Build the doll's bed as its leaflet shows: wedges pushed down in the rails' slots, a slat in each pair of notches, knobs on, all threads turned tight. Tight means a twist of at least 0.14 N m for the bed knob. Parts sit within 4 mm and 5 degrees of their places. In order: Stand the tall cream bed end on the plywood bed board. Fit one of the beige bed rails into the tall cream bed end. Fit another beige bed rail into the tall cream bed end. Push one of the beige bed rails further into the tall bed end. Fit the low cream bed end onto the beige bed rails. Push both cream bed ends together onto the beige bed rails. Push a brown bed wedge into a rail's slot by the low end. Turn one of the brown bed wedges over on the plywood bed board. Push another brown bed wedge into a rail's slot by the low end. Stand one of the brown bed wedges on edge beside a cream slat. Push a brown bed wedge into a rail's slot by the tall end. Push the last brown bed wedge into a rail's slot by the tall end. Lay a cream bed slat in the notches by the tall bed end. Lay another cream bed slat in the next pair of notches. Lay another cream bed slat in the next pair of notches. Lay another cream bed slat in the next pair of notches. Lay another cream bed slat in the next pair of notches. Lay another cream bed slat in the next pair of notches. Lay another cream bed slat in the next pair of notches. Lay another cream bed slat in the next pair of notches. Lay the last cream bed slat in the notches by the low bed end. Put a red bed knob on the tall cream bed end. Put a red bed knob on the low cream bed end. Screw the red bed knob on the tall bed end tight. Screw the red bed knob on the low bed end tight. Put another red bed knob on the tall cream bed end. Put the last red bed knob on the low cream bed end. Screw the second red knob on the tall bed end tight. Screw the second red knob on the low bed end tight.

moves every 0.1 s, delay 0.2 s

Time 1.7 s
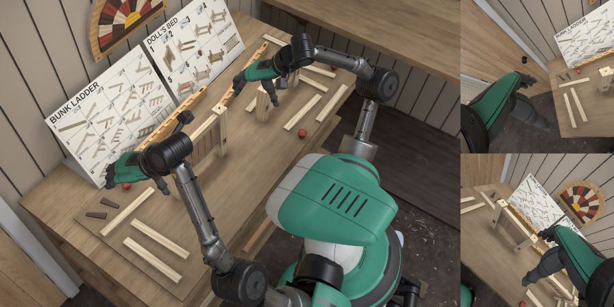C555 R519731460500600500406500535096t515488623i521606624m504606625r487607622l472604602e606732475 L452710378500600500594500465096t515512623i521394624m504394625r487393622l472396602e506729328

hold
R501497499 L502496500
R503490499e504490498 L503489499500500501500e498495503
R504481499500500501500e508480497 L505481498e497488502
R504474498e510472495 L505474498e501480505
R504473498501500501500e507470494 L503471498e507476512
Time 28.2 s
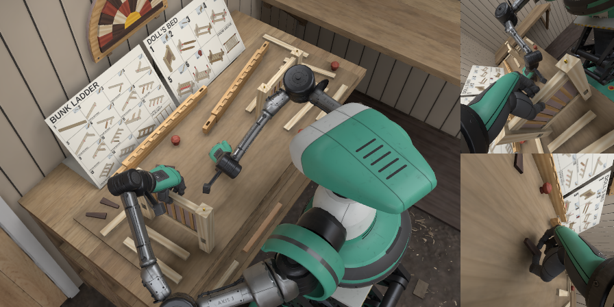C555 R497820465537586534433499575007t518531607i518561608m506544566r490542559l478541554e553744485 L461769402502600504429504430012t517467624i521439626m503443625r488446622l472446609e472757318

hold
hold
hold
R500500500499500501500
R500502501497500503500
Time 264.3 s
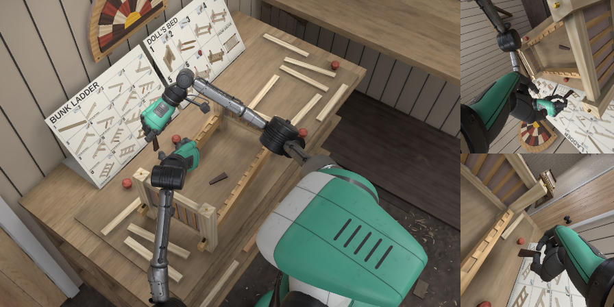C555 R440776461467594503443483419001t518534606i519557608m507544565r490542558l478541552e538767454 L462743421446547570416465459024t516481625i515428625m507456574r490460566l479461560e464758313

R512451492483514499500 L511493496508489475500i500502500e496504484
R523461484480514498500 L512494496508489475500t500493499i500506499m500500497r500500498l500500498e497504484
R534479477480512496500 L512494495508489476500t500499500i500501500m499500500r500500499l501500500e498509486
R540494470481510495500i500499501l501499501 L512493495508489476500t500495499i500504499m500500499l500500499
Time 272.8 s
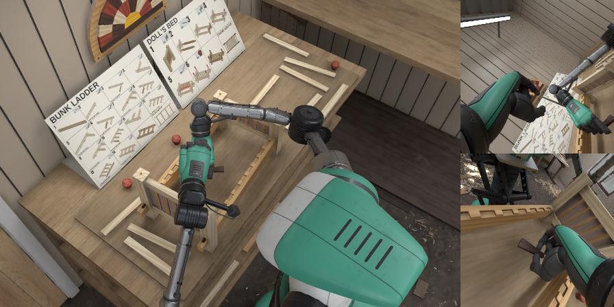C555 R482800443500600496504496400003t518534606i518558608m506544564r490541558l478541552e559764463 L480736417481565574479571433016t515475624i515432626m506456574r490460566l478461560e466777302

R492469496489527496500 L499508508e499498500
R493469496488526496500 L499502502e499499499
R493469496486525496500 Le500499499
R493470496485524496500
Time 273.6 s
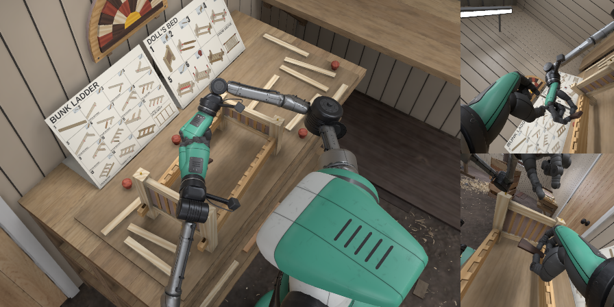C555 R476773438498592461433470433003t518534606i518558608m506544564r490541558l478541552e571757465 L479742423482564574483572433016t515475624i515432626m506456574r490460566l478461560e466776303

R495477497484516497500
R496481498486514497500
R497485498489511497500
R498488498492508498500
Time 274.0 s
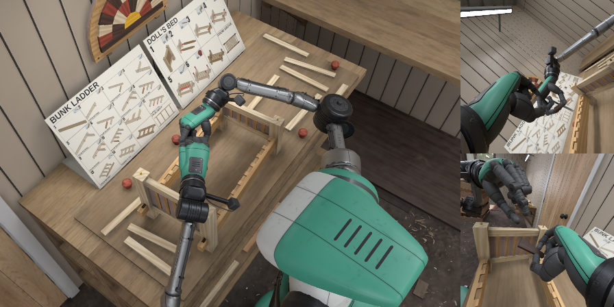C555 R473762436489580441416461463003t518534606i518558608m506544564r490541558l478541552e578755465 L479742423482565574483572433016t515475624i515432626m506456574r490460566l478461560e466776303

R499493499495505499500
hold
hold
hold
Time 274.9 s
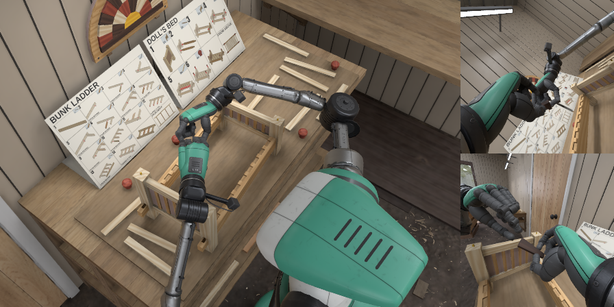C555 R472756435484572433410461479003t518534606i518558608m506544564r490541558l478541552e581753464 L478743424483564575483573434013t515473625i515434626m506456574r490460566l478461560e466777304

Rt499502499i501495497r499501499 L496511510502500499500t500494500i501506500
L498506506502500499500t500495500i501507500
L500503503t500494500i501507500
Lt500494499i501507499
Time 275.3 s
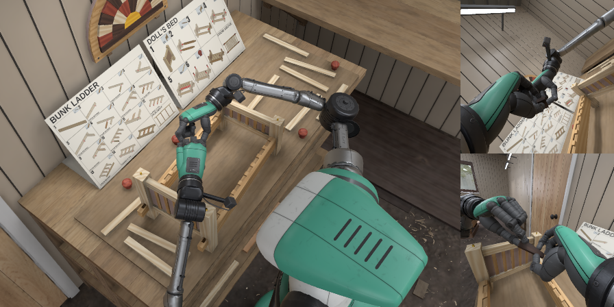C555 R472756435484572433410461479003t518534606i518558608m506544564r490542557l478541552e581753464 L477747428484562577485576436002t515467625i516442626m506456574r490460566l478461560e468780305

Lt500498499i500504499
Lt501494497i501507497m500500499r500500499l501500499
Lt501489496i502511496m500500497r500500497l501500497
Lt501487496i502512495
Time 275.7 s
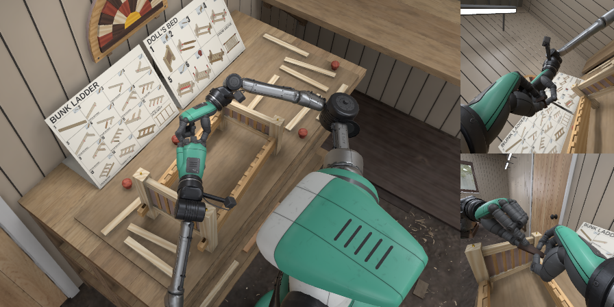C555 R472756435484572433410461479003t517534606i518558608m506544564r490542557l478541552e581753464 L477747428485561578485576437000t515465625i516445626m506456574r490460566l478461560e469781305

Lm500500497r500500497
Lm500500497r500500497l501500497
Lm500500497
Lm500500497r500500497
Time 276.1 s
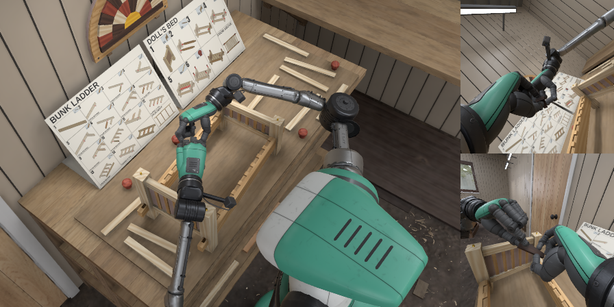C555 R472756435484572433410461479003t517534606i518558608m506544564r490542557l478541552e581753464 L477748429485561578485576437000t515464624i516446626m506456571r490460563l479461557e469781305

Lm500500497r500500497l500500498
hold
Rt500502499i501497498 Lm500500497r500499498l500499498
Rt500501500i500499500
R500499500t500499500i500501500 Lm500500497r500499498
R500499501t500498500
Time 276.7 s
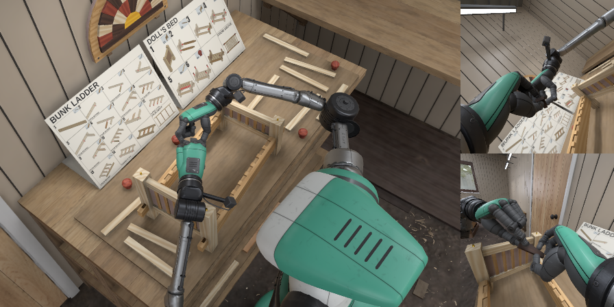C555 R472756435484572433410461479003t517534606i518558608m506544564r490542557l478541552e581753464 L477748429485561578485576437000t515464624i516446626m506456566r490460558l479461553e469781305

R501497503t500498500i500502500 Lt502488497m500499498r499499499l500499499
R503490509t500497500i500503500
R505482516t500495500i499507500m500500502r500499501l500499501 L500499497
R505480517t500494500i499507500m500499505r500500502l500499504 L502499486498498497500r500498499l500499499
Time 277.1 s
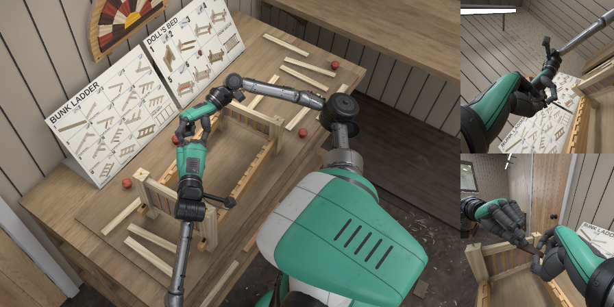C555 R472756435484572433410461479005t517532606i518560608m506544564r490542557l478541552e581753464 L477748428485561578485576437000t514464624i516446626m506456563r490459557l479460552e469781305

R504483515t500496500i499506500m500500506r500498506 L505499473496495493500
R502490508m500500506l500500503 L508499461495493490500
R501496502m500500505r500500504 L509499454494491488500
Rr500501503l501500502 L505499451494490486500
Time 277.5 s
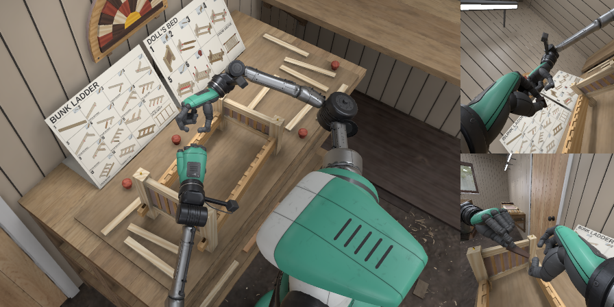C555 R474749442484572433410461479015t517526606i517567608m506544568r490541560l478540555e579752465 L478747423485564576491575435000t515463625i516446626m506455563r490457556l478458551e469783302

Rm500500502r500500502 L497498452494489486500
Rm500500501r500500502 L482499457495489486500
R500500500m500500501l500499501 L467500464495488486500
Rr500500501 L458502469496487487500
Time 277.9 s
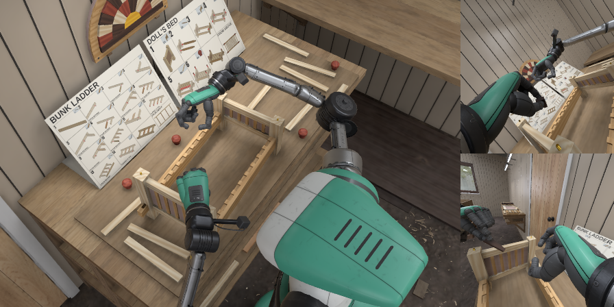C555 R474748443484572433410461479016t517526606i517569608m506544573r490541564l478540557e579752465 L479747402488572569515570430000t515463625i516446626m506455563r490457556l478458551e470787292

L457506474497487487500
Rl501500501 L459517488499486487500
Rl501500501 L462528504500485487500
L467535516500485488500
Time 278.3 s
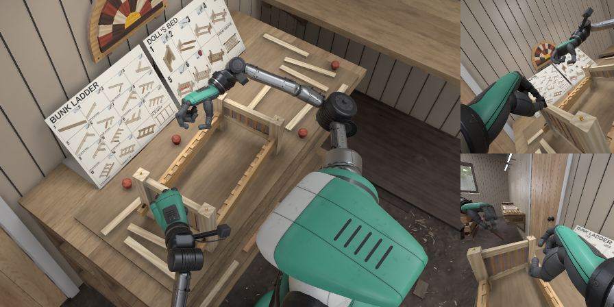C555 R474748443484572433410461479016t517526606i517569608m506544574r490541566l478539558e579752465 L464749388491577563541561432000t515463625i516446626m506455563r490457556l478458551e470787281

L470537521501486489500
L474535522502487491500
L477533520502488492500
L482530517501491495500
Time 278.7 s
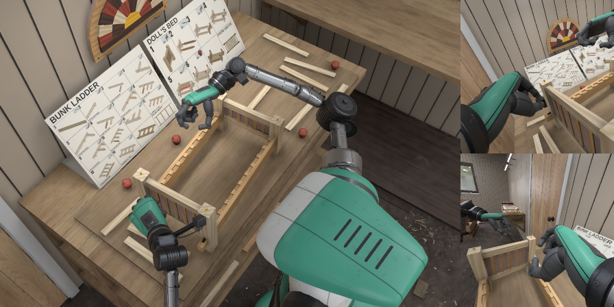C555 R474748443484572433410461479016t517525606i517569608m506544574r490541566l479539559e579752465 L449762393492578562565551444000t515463625i516446626m506455563r490457556l478458551e474793284

L486527515501494497500
L491523513
L494518510500499500500e503503503
L497510505500499500500e500501501
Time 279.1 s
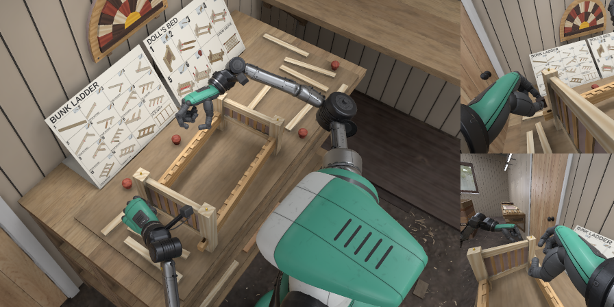C555 R474748443484572433410461479016t517525606i517569608m506544574r490541566l479539559e579752465 L440776400491578562576545454000t515463625i516446626m506455563r490457556l478458551e478798289

hold
hold
hold
Lt503488496
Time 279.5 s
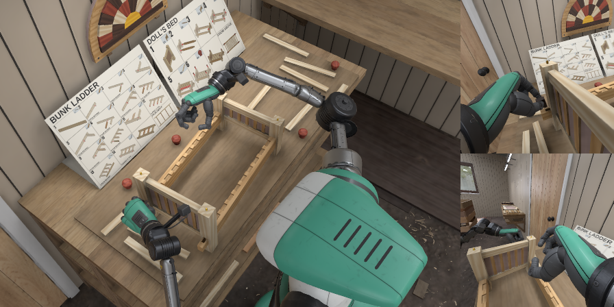C555 R474748443484572433410461479016t517525606i517569608m506544574r490541566l479539559e579753465 L438781403491578562577545455000t515463625i516446626m506455563r490457556l478458551e479799290

hold
L500500500
hold
Lt502487495i502513495
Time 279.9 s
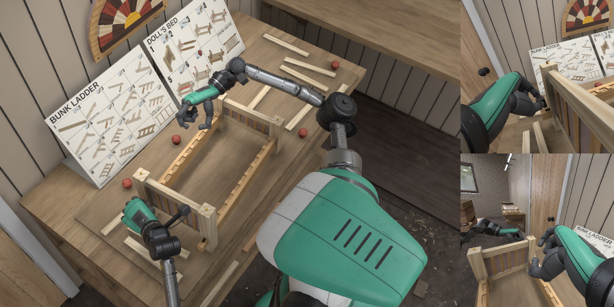C555 R474748443484572433410461479016t517525606i517569608m506544574r490541566l479539559e579753465 L438780403491578562577545455000t515463625i516446626m506455563r490457556l478458551e479799290

L500502501500500498500t502486495i502514495
L499504501501500497500
L498505502501500496500
L498505502i503515494
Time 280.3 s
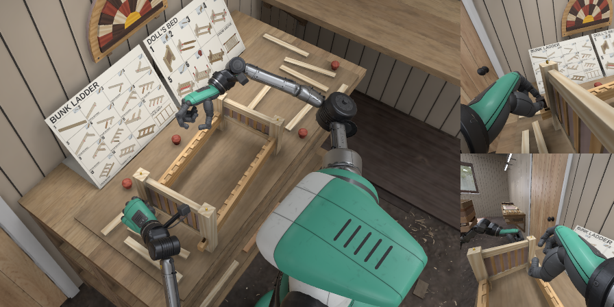C555 R474748443484572433410461479016t517525606i517569608m506544574r490541566l479539559e579753465 L438781403492578562578544455000t515463624i516445626m506455563r490457556l478458551e479799290

L499504503
L500504503499500501500
L499504502
L499504501
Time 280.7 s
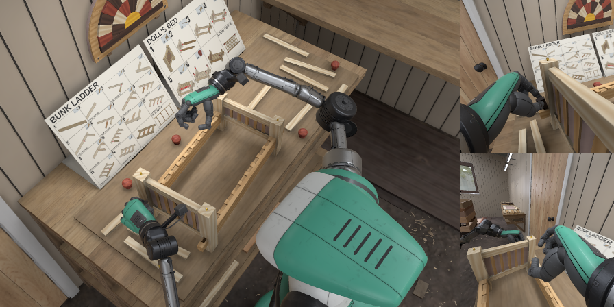C555 R474748443484572433410461479016t517525606i517569608m506544574r490541566l479539559e579753465 L437783404494578563579542455000t515463624i517446626m506455563r490457556l478458551e479800291

L499503500
L499502500
L499502500
L499502501
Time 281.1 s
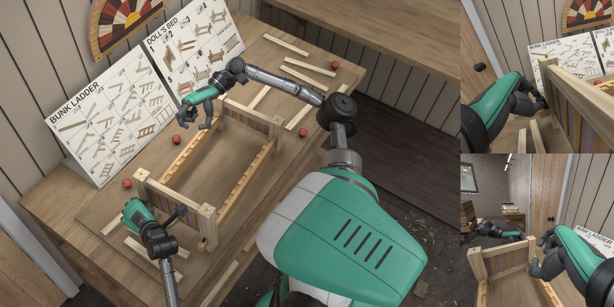C555 R474748443484572433410461479016t517525606i517569608m506544574r490541566l479539559e579753465 L437785405494578562579542455000t515463624i517446626m506455563r490457556l478458551e479800291

L499502501
L499502501t503486495
L499503501
L500500500
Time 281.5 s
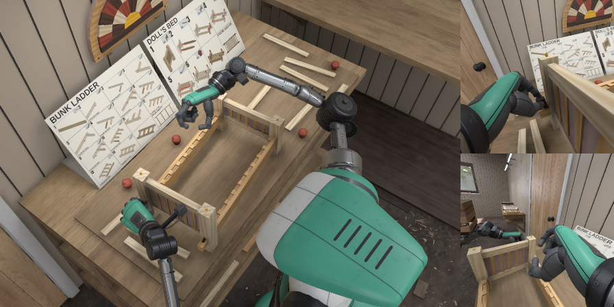C555 R474748443484572433410461479016t517525606i517569608m506544574r490541566l479539559e579753465 L437786405494578562579542455000t515463624i518446626m506455563r490457556l478458551e480800291

hold
hold
hold
hold
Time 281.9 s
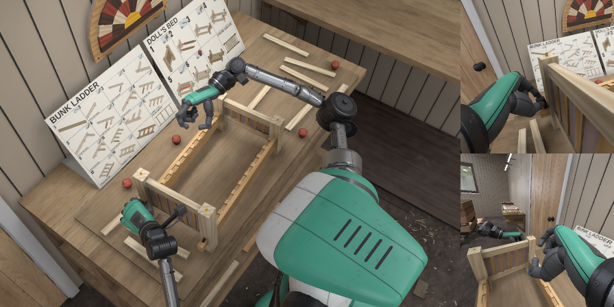C555 R474748443484572433410461479016t517525606i517569608m506544574r490541566l479539559e579753465 L436786405494578562579542455000t516463624i518446626m506455563r490457556l478458551e480800291

hold
L501500499500499500500
L503500499
L503501499499499499500
L502501500498499498500
L500499502495500495500
